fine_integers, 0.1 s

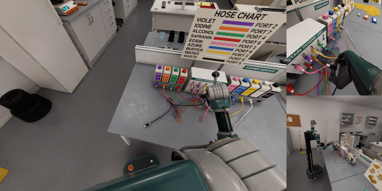R 365 -498 944, 46 8 -89, -31 -92 -25, 3, tips 19 34 106, 19 57 107, 6 46 62, -10 43 56, -22 42 51. Base. Head -15 56. Camera 119 -23 1515, 54 -14 -83, -26 -97 0
36529,-49752,94421,-28399,5446,-6645,259,1948,3361,10640,1925,5681,10735,643,4559,6204,-992,4309,5574,-2176,4163,5085,0,0,0,-2618,9784

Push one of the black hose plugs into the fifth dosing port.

35553,-56236,94073,-27851,7340,-7457,0,2048,4712,9991,2107,4529,10084,645,4562,6196,-1004,4335,5552,-2141,4162,5088,15,-14,2,-2620,9784
